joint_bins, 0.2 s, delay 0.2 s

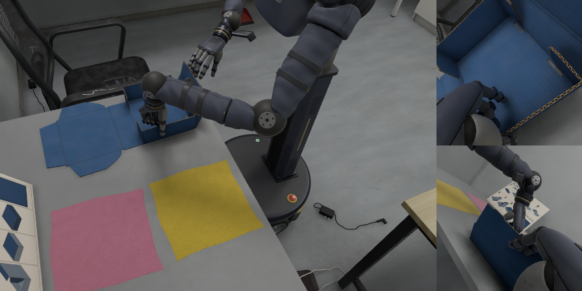R joints -25 50 -45 129 125 21 -108, 279 -84 885, 41 33 -85, 66 53 52, 96, tips 15 -12 123, 21 101 126, 4 106 125, -12 106 122, -29 107 100. L joints 35 18 -49 82 49 -82 -45, 489 84 834, -2 34 -94, -6 94 34, 22, tips 10 -36 123, 16 -103 124, 6 -44 74, -10 -40 66, -22 -39 60. Torso joints 798. Base. Camera 621 798 1633, -27 -58 -77, -93 36 6

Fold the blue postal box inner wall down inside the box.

146 123 115 135 156 155 108 255 128 128 128 128 128 128 128 128 128 128 128 128 128 128 128 128 128 128 128 128 128 128 54 128 128 128 128 128 128 128 128 128 128 128 128 128 128 128 128 128 128 128
